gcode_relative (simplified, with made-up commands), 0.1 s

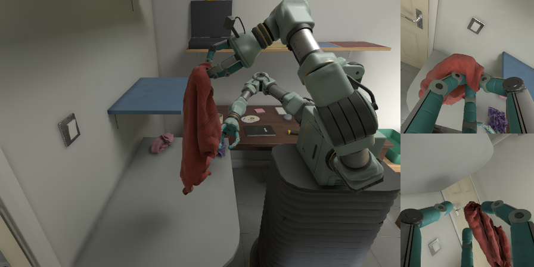R 445 -107 987, 32 86 -39, -46 51 73, 51, tips 0 -34 147, 29 16 147, -29 17 147. L 507 165 1382, 82 -4 -58, 48 -52 71, 6, tips 0 17 143, 9 2 147, -7 3 147. Base. Camera 496 806 1543, 5 -88 -48, -100 -5 -2

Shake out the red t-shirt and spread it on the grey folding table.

T1 G91 G1 X3.9 Y8.8 Z-0.1 A0.4 B-2.5 C0.0 S51.3
T2 G91 G1 X1.8 Y-0.7 Z-2.0 A0.2 B0.1 C1.7 S25.7
